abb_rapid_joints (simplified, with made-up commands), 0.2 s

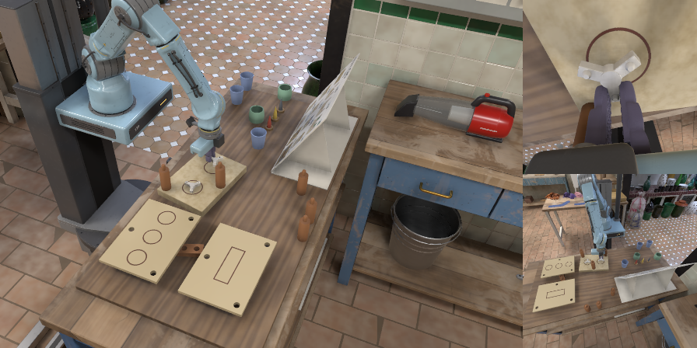R joints 30 40 21 115 -36 33 12, 508 -116 74, 1 0 -100, -16 -99 0, 9. Torso joints 515. Base. Camera 1036 -1125 1049, -24 69 -68, 93 37 4
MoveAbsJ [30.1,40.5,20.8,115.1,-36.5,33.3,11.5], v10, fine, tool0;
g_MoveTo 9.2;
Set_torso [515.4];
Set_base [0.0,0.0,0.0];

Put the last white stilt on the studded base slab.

MoveAbsJ [30.5,41.0,20.4,115.0,-37.1,32.7,12.1], v50, fine, tool0;
g_MoveTo 6.5;
Set_base [0.0,-0.1,0.0];
